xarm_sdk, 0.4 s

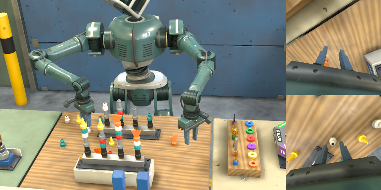R 422 -229 58, -1 -1 -100, -72 -69 1, 36. L 628 266 105, 0 -1 -100, 67 -74 1, 36. Base. Camera 2057 207 1179, -86 -8 -51, -6 100 -6
right.set_servo_cartesian([422.0, -229.2, 58.4, 179.2, -0.1, -46.0])
right.set_gripper_position(275)
left.set_servo_cartesian([628.2, 265.7, 105.5, 179.6, 0.0, 42.2])
left.set_gripper_position(275)
base.move(0.0, 0.0, 0.0)

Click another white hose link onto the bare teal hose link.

right.set_servo_cartesian([422.6, -228.7, 51.3, 179.3, -0.1, -45.6])
left.set_servo_cartesian([628.3, 265.7, 105.6, 179.6, 0.1, 42.3])
base.move(0.0, 0.1, 0.0)
